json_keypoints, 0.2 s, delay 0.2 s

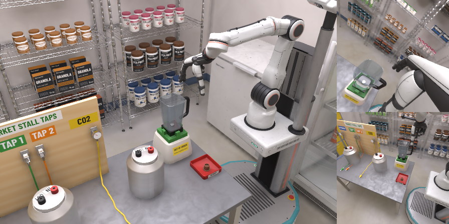R 435 -139 419, 2 0 -100, 8 -100 1, 136, tips 22 -16 175, 34 148 177, 9 149 178, -14 56 90, -30 55 81. Base. Camera 1150 932 1120, -40 -73 -56, -88 48 0
{"arm": {"points": [432.8, -138.8, 538.6, 428.9, -61.4, 418.2, 441.0, -217.3, 419.1], "thumb": [21.7, -15.6, 175.0], "index": [34.0, 148.1, 177.2], "middle": [9.1, 149.2, 178.2], "ring": [-13.8, 55.5, 90.2], "little": [-30.4, 55.0, 81.4]}, "base": [0.0, 0.0, 0.000]}

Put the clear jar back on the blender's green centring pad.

{"arm": {"points": [384.0, -124.1, 553.6, 378.5, -46.3, 433.6, 390.5, -201.7, 433.6], "thumb": [21.7, -15.9, 174.9], "index": [33.9, 148.7, 177.3], "middle": [9.1, 149.6, 178.1], "ring": [-13.8, 56.7, 93.8], "little": [-30.0, 55.1, 84.4]}, "base": [0.1, 0.1, 0.000]}
